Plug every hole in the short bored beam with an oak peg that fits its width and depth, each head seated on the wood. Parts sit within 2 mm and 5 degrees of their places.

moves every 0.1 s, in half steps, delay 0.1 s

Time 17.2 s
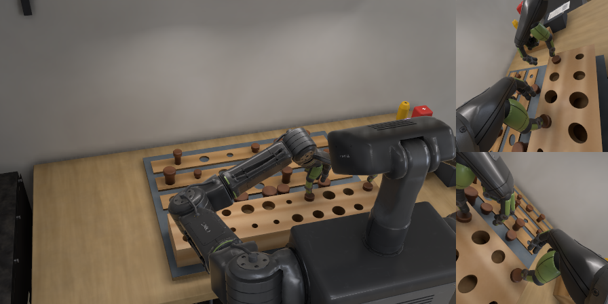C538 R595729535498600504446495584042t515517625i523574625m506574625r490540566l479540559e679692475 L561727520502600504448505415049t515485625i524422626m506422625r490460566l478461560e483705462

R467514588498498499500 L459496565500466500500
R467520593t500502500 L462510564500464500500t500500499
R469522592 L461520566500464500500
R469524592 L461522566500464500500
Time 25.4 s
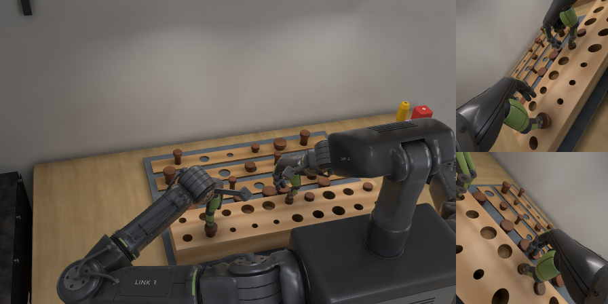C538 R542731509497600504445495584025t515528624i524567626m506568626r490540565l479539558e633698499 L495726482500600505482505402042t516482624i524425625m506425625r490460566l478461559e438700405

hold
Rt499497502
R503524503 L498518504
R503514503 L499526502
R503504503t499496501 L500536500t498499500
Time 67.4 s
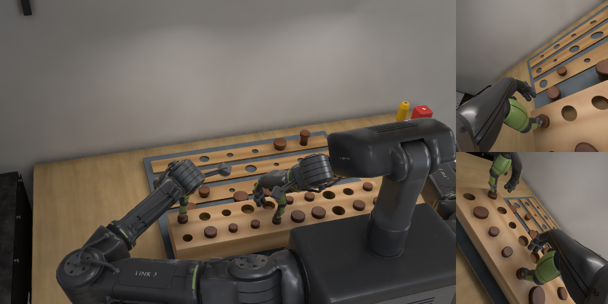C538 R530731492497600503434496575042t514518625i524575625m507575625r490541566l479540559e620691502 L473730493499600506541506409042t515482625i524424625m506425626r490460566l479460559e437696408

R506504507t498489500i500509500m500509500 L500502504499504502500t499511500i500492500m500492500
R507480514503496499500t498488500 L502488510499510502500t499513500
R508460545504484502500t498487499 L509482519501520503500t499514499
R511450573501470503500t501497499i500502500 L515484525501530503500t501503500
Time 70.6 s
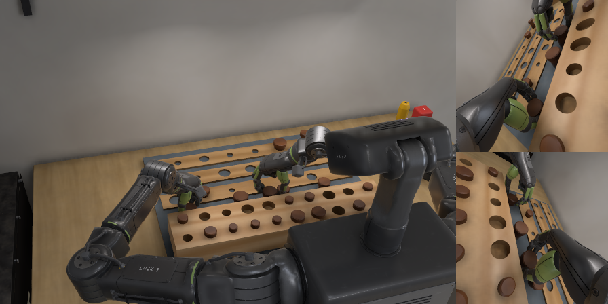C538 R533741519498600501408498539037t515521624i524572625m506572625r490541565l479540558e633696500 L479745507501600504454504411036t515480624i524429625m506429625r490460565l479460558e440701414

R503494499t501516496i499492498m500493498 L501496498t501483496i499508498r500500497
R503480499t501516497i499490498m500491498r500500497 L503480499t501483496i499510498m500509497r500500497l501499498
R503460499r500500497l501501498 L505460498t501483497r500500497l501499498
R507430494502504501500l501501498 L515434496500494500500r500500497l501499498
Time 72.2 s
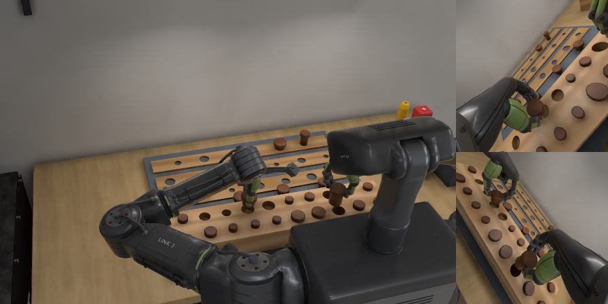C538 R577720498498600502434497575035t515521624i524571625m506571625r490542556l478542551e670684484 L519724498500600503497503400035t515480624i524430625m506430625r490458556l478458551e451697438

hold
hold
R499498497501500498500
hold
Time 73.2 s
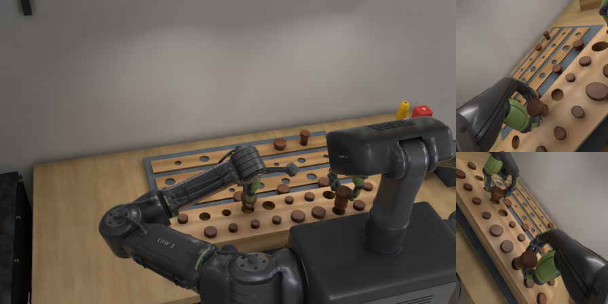C538 R577720498499600502434498575035t515521624i524571625m506571625r490542556l478542551e671683484 L518725498500600503497503400035t515480624i524430625m506430625r490458556l478458551e451697438

R499498497 L499498497
hold
hold
R500510500t502525493i498488497m499489496 L501510498t503475493i498513497m499512496r500499500
R497524501503500499500t502528492i498486497m499487495 L500522500t503472492i498514497m499513496
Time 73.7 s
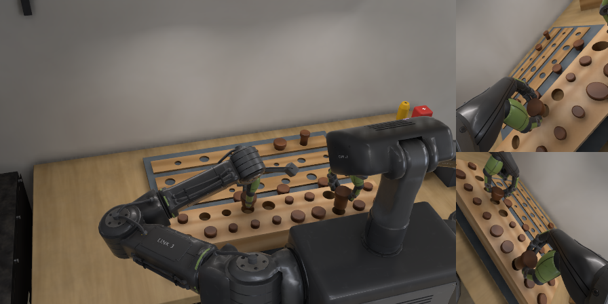C538 R577722498499600503434497575035t515522624i524571625m506571625r490542556l478542551e671684484 L518726498500600503497503400034t515479624i524430625m506430625r490457556l478458551e451698438

R498526499t502529491i498485496m500486495r500501500 L500524500t503471491i498515496m499514495
R499520497 L500520500
R501518498 L498520499i498516496
R500518500 L498520499
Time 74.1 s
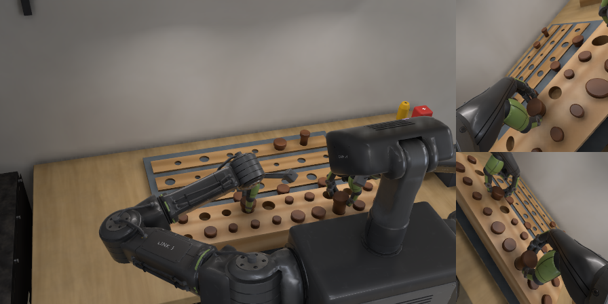C538 R577726498499600504434497575034t515522624i524570625m507571625r490543556l478542551e671686484 L518731498500600504497504400034t516479624i524430625m505430625r490457556l478458551e451700437

R500516500 L498516499
hold
hold
R500504500t501515497i499493499m500493498 L498504499t501485497i499508498m500507498
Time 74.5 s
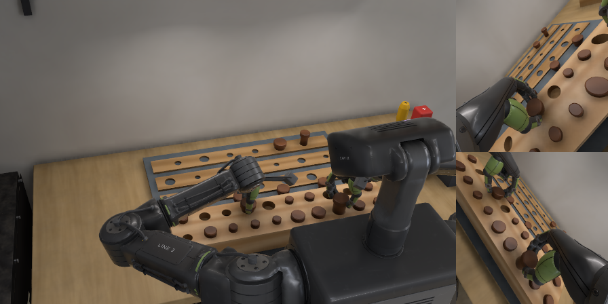C538 R577726498499600504434496575034t515521624i524570625m506570624r490543556l478542551e671687483 L518731498500600504497504400034t516479624i524430625m505431625r490457556l478458551e451701437

R499496497t500501500i500500501m500500501 L499496497t500499500i500499500m500500501
R499486497t500498500i500502500m500502500 L501488498500500500500t500502500i500498500m500498500
R498478499t500496500i500504500m500504500 L501478498t500504500i500496500m500496500
R491470509501500503500t500496499i500505499m500505499r500499502l500499501 L502468510504500500500t500504500i500494500m500494500r500501502l500501501
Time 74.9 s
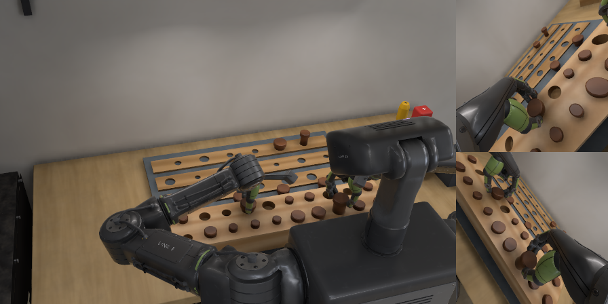C538 R577723499499600503434497575042t515517624i524574625m507574625r490543556l478542551e670686484 L518728499500600504497504400041t516483624i524427625m505427625r490457556l478458551e451700437

R483468519t500497500i500505500m500504500r500500504l501497503 L502468525m501495500r500500504l500500503
R478480525501500503500t500499500r500499504l501498505 L500480533502500501500t499501500i499497500m501497500r500501503l500501504
R478492525i500501500r500497504 L499492532t499499500r500502506
R488504517r500498504 L501504518r500502505l501502504
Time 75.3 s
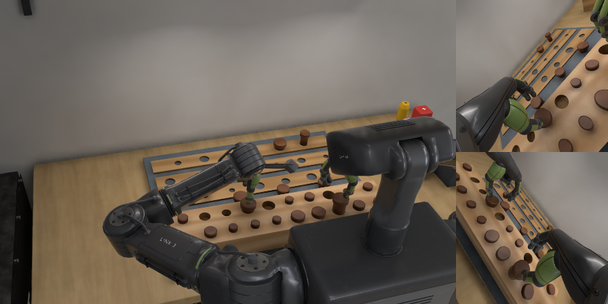C538 R572720504498600504434496575047t515516624i524577625m507577625r490541561l478539556e666685487 L518725506500600505497505400046t515484624i524423625m506423625r490459562l478460555e453698441

R497510503r500499504l500501503 L501510503t500499500r500501505
R502518496 L499520497503500499500r500500502l501501503
R503526499r500500502l500500502 L496526498r500500502e497506492
R502536501500500500500r500500502 L494536499e496512489
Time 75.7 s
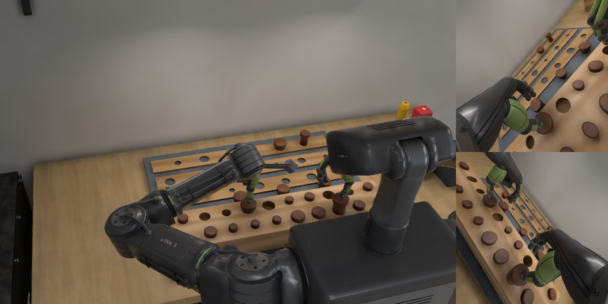C538 R572723504497600504434495575048t515514624i524577625m507577625r490540565l478540558e666686487 L519728505500600506497506400047t515485624i523423625m506423625r490460565l479461559e453699440

R500544504t500502500l501500501 L494544504l500500501e498518490
R499538506t500504501l501500501 L496538505e501516494
R500532504
Rt500503501 L497528503t500500501
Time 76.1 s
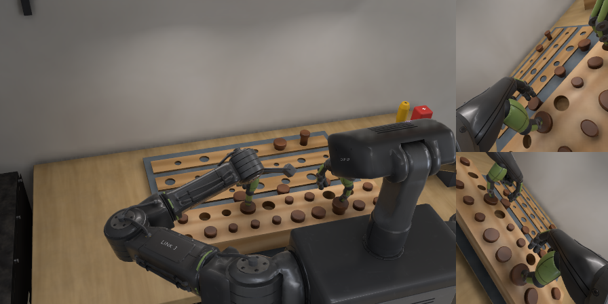C538 R572726504498600503434496575047t515515624i524577625m507577625r490540566l479540559e666688487 L518730506501600506497506400046t515484623i523423625m506423625r490460566l478461560e453700440

hold
hold
R501528503t500502501 L497514501t500500502
R501540503 L497504501
R501546503 L497502503
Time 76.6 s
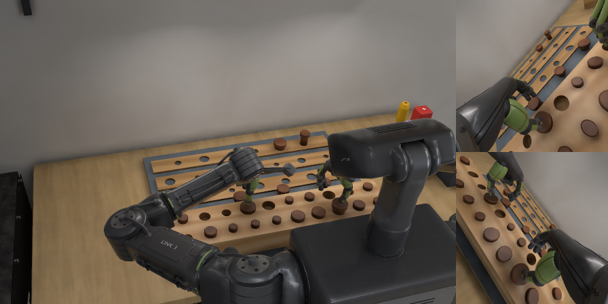C538 R572728504498600504434496575046t515516624i524577625m507577625r490540566l479539559e667689486 L518730506500600505497505400045t515483625i523423625m506423625r490460566l478461560e453700440

R502544501 L497502501
R503532499 Lt499500500
Rt501503500
Lt498500499
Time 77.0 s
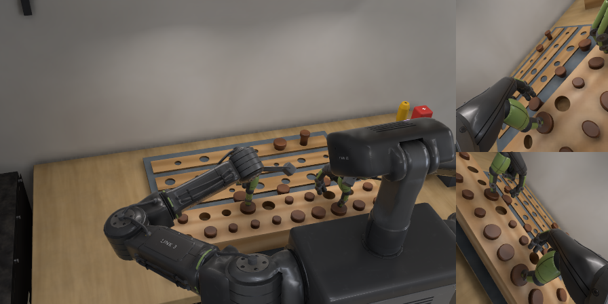C538 R572731504498600503434496575046t514516625i524577625m507577625r490540566l479539559e667690486 L518729506500600506497506400045t516483625i523423625m506423625r490460566l478461560e453700440

hold
R502524501t502498501i500504500m500505500 L497500503t498502499i500499500m500498500
R502508501t502497501 L493486506500498500500
R502486505t502496501 L483474512500494500500
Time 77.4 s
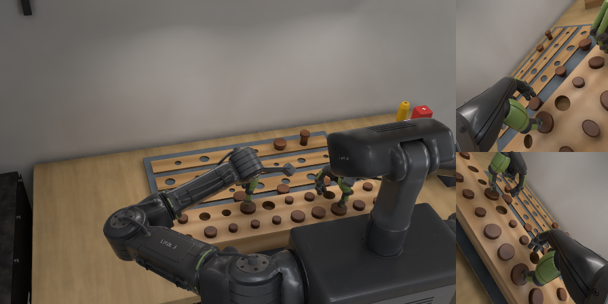C538 R572731504498600503434497575049t515516625i524580625m507581625r490540566l479539559e667690486 L517729506500600506498506400048t514485624i524422625m506422625r490460566l478461560e452700440

R503464528504506502500 L459486527500488500500t500501500
R505448553504514502500t500498499 L435506541500482500500
R504462572502518501500t499499499 L424524547498476499500t501500500
R505486586500520500500 L420534549498474499500
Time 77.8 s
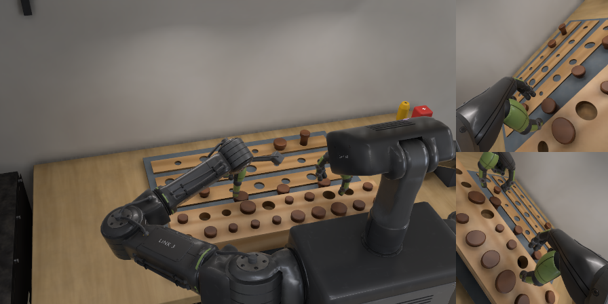C538 R573723515498600504440496580054t516513624i524581625m507582625r490540566l479539559e665687488 L505729515500600505510505401049t514485624i524422625m506421625r490460566l478461560e451699438

R507512591498522499500 L423540548499474502500
R507532587500524500500 L429538545499478502500
R506554569500522500500 L448534533500486500500
R505570546500518500500 L467528520500492500500e501504498
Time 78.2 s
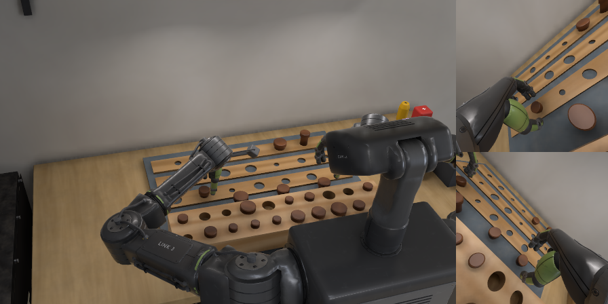C538 R574732535499600502456498590054t515512624i524581625m507582625r490540566l479539559e661690490 L490739525499600503526503403049t515485624i524422625m506421625r490460566l478461560e451702437

R503566523 L483516508
R501550507502504501500
R500526500
R501508498
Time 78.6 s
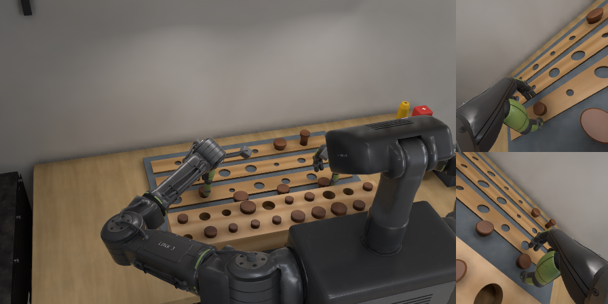C538 R574741537499600502459498591054t515512624i524581625m507582625r490540566l479539559e660695490 L488740526499600503527503404049t515485624i524422625m506421625r490460566l478461560e451702437

L501498498
hold
R499500497t500506500i500494500m500495500 L501502498t500494500i500506500m500506500
R501516498t500512500i500488500m500489500 L501518498t500488500i500512500m500512500
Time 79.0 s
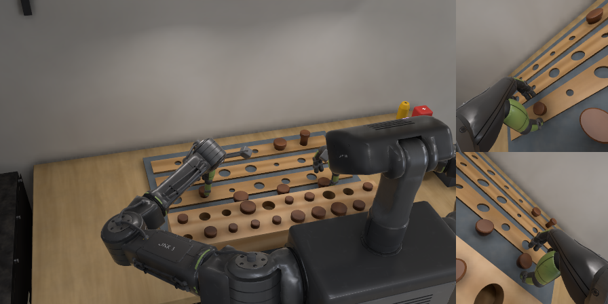C538 R574742537499600503459497591052t515513624i524580625m507581625r490540566l479539559e660695490 L488741526499600503527503404046t515484624i524423625m506422625r490460566l478461560e451702437

R502530496t500512500i500488500m500489500 L501530498t500488500i500512500m500512500
R501524498t500511500i500490500m500489500 L501524498t500489500i500506500m500510500
R501508498t500503500i500495500m500496500 L501510498t500502500i500501500
R501502498t500502499i499499500m499500500 L502502496t500497499i500503499m500501499
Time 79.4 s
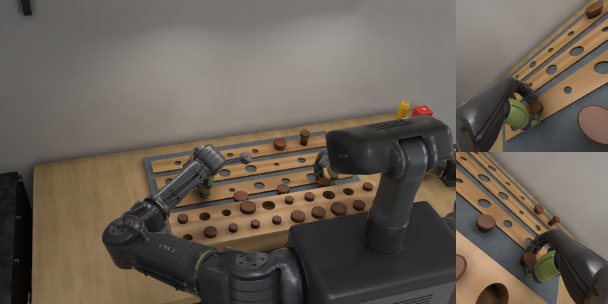C538 R574746537499600503459497591032t515522625i524568626m507570625r490540566l479539559e660697490 L488745526499600503527503404027t515475625i524432626m506434626r490460566l478461560e452704437

R501504498t501509498i499497499m500498499r500500497l500500498 L502502496t501490497i499507498m500503498r500500497l501500498
R501502498t501516496i499494498m500495498 Lt501487497i499507498
R501494498t501516496i499493498m500494498r500500497l501500497 L499494497m500504498r500500497l501499497
R501480498t501517496i499491498m500492498r500500497 L499482497t502488497i499508498m500505498r500500497
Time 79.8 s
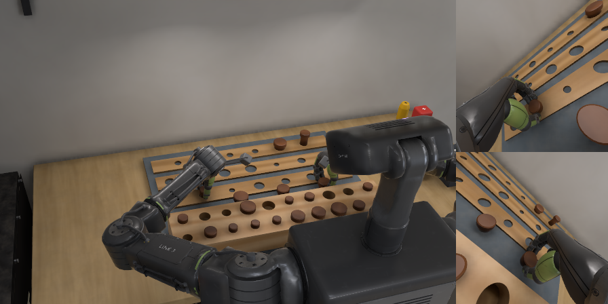C538 R575746537499600503459497591030t515524624i524569625m506570625r490540563l479540557e660697490 L488745526499600503527503404025t515474624i524433625m506435625r490460563l479460557e452704437

R499460497500502500500i499490498r500500497l501501498 L502466496i499509498r500500497l501500498
R503432493500504500500r500500497l500500498 L506442487502502501500t502487497r500500497l500500498
R507410484500506500500r500500497l500500498 L512426475500504500500r500500497l500500498
R519408467500510500500 L522428453500508500500l500500498
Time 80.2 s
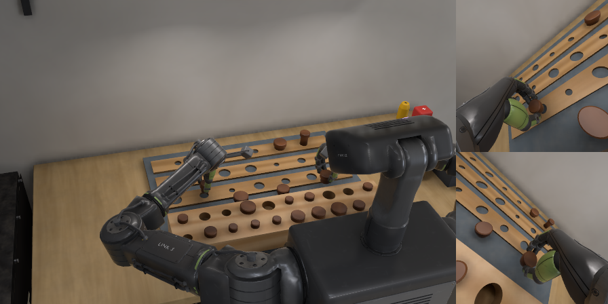C538 R576731535499600503462497593030t515524624i524568625m507569625r490540560l479540554e660692490 L490733522499600504525504403025t515474624i524433625m506435624r490460560l479460554e450700436

R530420448500514500500r500501497l500501498 L532440433500510500500t502486497i498509498r500499497l500499498e479472479
R542450427500514500500e539470478 L537454423500510500500t502485496i498510497m500505498l500499498
R548480419501512498500 L541466415498512499500t502484495i498511497m500506498l500499498
R539508434499510497500t502517496r500501499l500501499 L543476414498512499500i499511497r500499499
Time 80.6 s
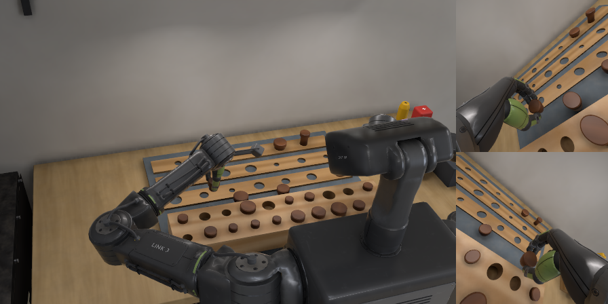C538 R585723520500600504471496596030t515524624i524568625m507569625r490541557l478541552e668686486 L498724505499600504516504401024t515473624i524433625m506435624r490459557l478459552e446697431

R524518458498506499500 L541482420498510499500l500499499
R511518481 L529500441498506499500t502484496r500499499
Rr499501499l500500499 L517512462498504499500e495500487
L508512482
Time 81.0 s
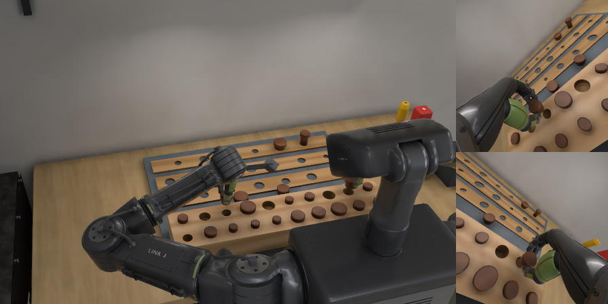C538 R587725517500600503473497596030t515524624i524568625m507569625r490542556l478542551e671686483 L504724494499600504512504401024t515474624i524433625m506435624r490458556l478458551e444696428

Lr499499499
hold
hold
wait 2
R498510499t503524493i498487496m499488496r500501500 L497512497501500498500t503476493i497515496m500509497
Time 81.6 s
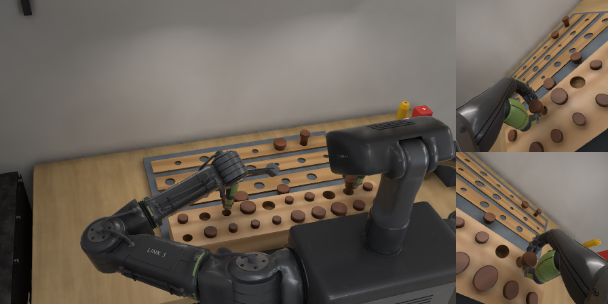C538 R587726517500600503473498596030t515524624i524568625m507569625r489542556l478542551e671686483 L504725494499600503512503401024t515474624i524433625m506435624r490457556l478458551e444696427

R497522501t504527492i498486496m499487495 L495526498500500496500t504473491i497516495m499510496
R500524500t504528491i498485496m499486495 L496528498500500496500t504472491i497517495m499511496
R501520498 L498520499
R501520498 L499520497t504473490i498518494
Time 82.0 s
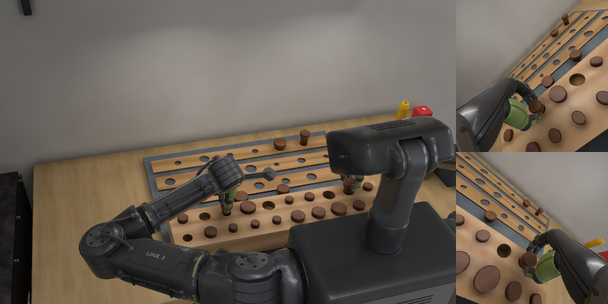C538 R587730517500600503473498596029t516524624i524568625m506568625r490543556l478542551e671688483 L503730494502600503512503401023t515473624i523433626m505436624r490457556l478458551e443699425

R500522500t503528491i497485495 L498520499
R500516500 L498520499
hold
hold
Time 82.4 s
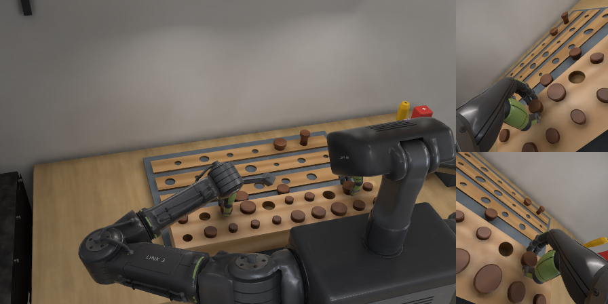C538 R587732517500600503473497596029t516524624i524568625m505568625r490543556l478542551e671689483 L503732494502600504512504401023t515473624i524433626m505437624r490457556l478458551e443700424

R501502498t501515497i499492498m500494498 L501502498t501486497i499509498m500505499
R499494497t500501500i501500500m500500501 L501496498t500500501i500500501m500501500
R499486497500502500500t500498500i500502500m500502500 L501488498t500502500i500498500m500498500
R498478499502500501500t500496500i500504500m500504500 L501478498502500501500t500503499i500496499m500496499
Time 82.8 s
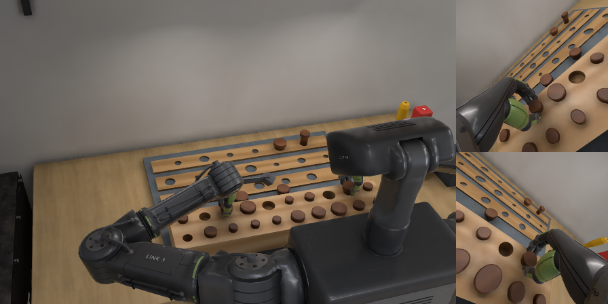C538 R587731517500600503473498596033t516522625i524569625m505570626r490543556l478542551e670689483 L503731494502600503512503401027t515476625i524432626m505436625r490457556l478458551e443699424

R498468510504500502500t500496500i499506500m500505500r500499502l500499501 L501468507503500503500t500504499i500495499m500493500r500501502l500501501
R495468520504500502500m501504500r500500504l501497503 L502466521505500504500r501503503l500500503
R493480530r500499504l501498505 L502478529t500502500i499498500m501496501r500502506l500501503
R493494530t499500500r500499503 L500494529501500503500r500501504l501502506
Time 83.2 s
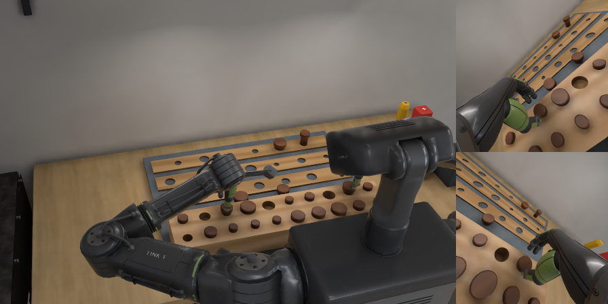C538 R586726520499600505473495596041t516518625i523575625m506574625r490543559l478539553e669687485 L503726497500600506512506401035t515479624i524428625m505429625r490460558l478459553e445697428

R494504517r500497504 L500504515r500500503
R499510502r500498505l500501503 L499510502t500499501r500500502l500500503
R503518497r500499503 L499518497r500500502l500500502
R504524500r500500502l500500502 L498526499r500500502
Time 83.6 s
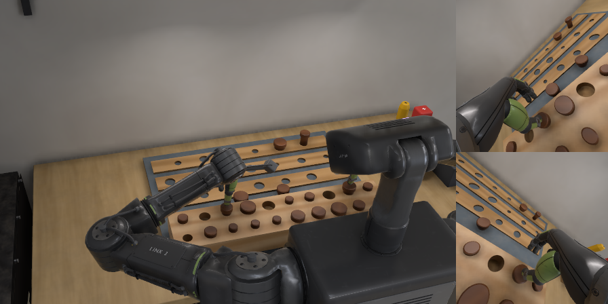C538 R585728524499600504473495596041t515518625i523575625m506574625r490540564l478540557e669688485 L503727501499600506512506401036t515479624i523427625m506428625r490460563l478460558e446698429

R504530502r500500501 L497536501r500500502
R502534505501500498500t500502500l501500501 L497542503r500500502
Rl501500501 L498534504r500500502e497508492
R502532505t500504500
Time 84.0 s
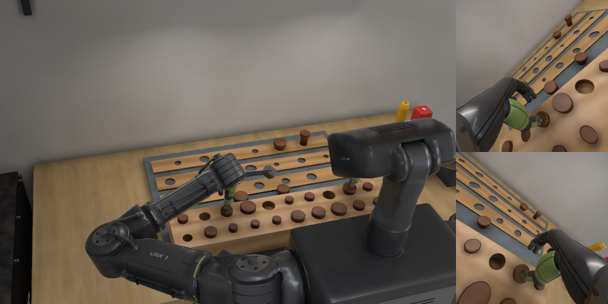C538 R585729523499600505473495596043t515517624i523575625m506574625r490540566l479540559e668689485 L503730500499600506512506401034t515477624i523427625m506428625r490460566l478461559e446700429

R502536505 L498524505
R504540506t501504500 L498520504t500502500
L498518504
Rt501503501
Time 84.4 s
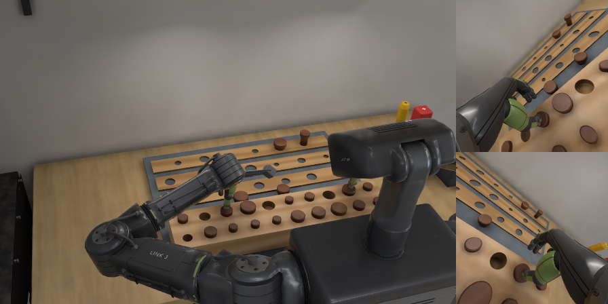C538 R585731524499600504473496596042t515518624i523575625m506574625r490540566l479539559e668689485 L503730500499600505512505401036t515479624i523427625m506428625r490460566l478461559e446699429

Lt500501501
hold
R501522503t501496501i500506500m500507500 L497514501t500509501i500493500m500492500
R500504504t501492501i500509500m500509500 L495496502t500522500i500483500m500482500
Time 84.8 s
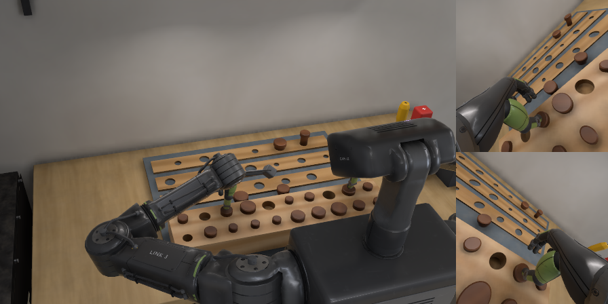C538 R585731524499600504473496596041t515519624i523575625m506575625r490540566l479539559e669689485 L503730500499600506512506401036t515478624i523427625m506428625r490460566l478461559e446699429

R498484510t500490501m500508500 L488474501t500525500
R478468534502498501500t500489500 L462448496
R458464558504496502500t500496499 L436434486503498499500t500502500
R445482574502494501500t500500499 L418432482t500495500
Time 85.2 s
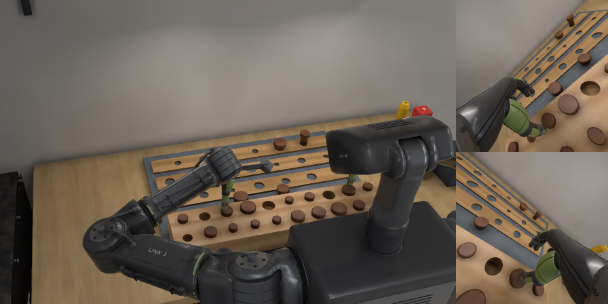C538 R581726532499600504471496596061t515508625i523584625m506584625r490540566l479539559e663688489 L495721500499600506513506401076t515502624i523411625m506411625r490460566l478461559e442695424

R442504584501494498500 L413438483500498500500
R443518586500494500500 L412442486498498499500
R443524586502494501500 L414442487498498499500
R445524587502492501500 L414442485498498499500
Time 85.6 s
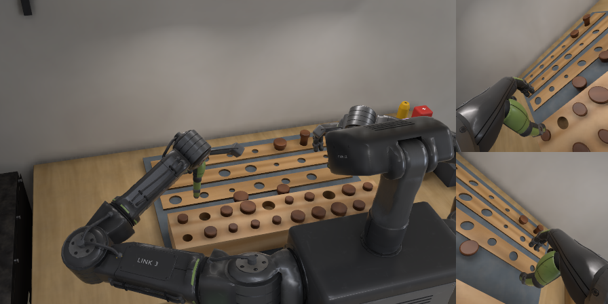C538 R569729548500600503468497595059t515510624i523584625m506584625r490540566l479539559e648689496 L479710497500600505514505401071t515496624i523411625m506410625r490460566l478461559e438689412

R446524585500492500500 L414442485499496502500
R444524584500492500500 L413442484
R444524584502494501500 L414444485500498500500e494476475
R448522580502496501500 L423448487498498499500
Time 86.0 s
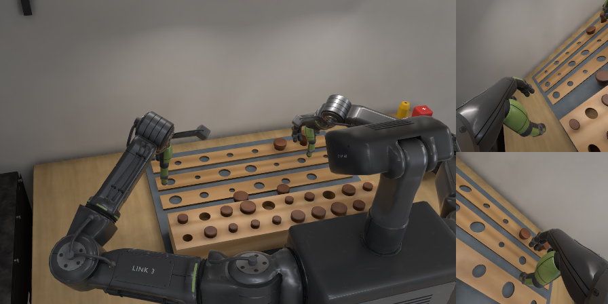C538 R557734566500600502462498592059t515510624i523584625m506584625r490540566l479539559e629691501 L460698495499600504516505401071t515496624i523411625m506410625r490460566l478461559e436684405

R454520571502496501500 L431452488
R463520562502496501500 L440456488
R472524547 L450464490
R483520527 L468474492
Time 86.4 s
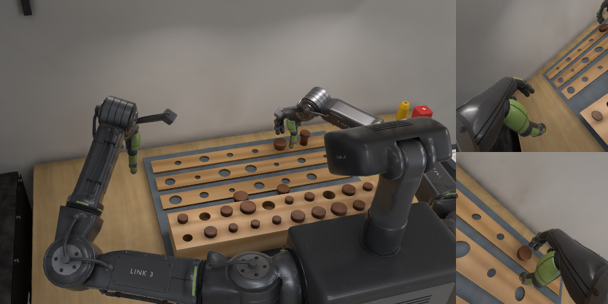C538 R546740582500600502459498591059t515510624i523584625m506584625r490540566l479539559e607691501 L443688492500600504517504401071t515496624i523411625m506410625r490460566l478461559e436681403

R495510511 L489488495
hold
hold
hold
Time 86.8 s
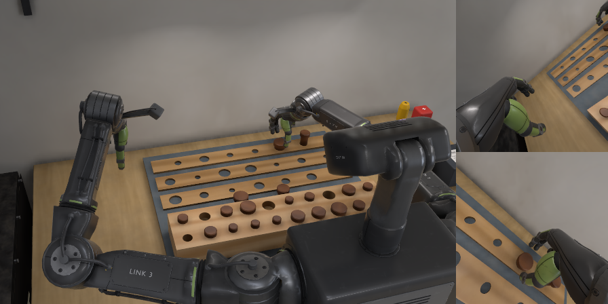C538 R545741584500600503459497591059t515510624i523584625m506584625r490540566l479539559e603691500 L441687492499600504517504401071t515496624i523411625m506410625r490460566l478461559e436681403

hold
L503498499
R504498495 L504498500
hold
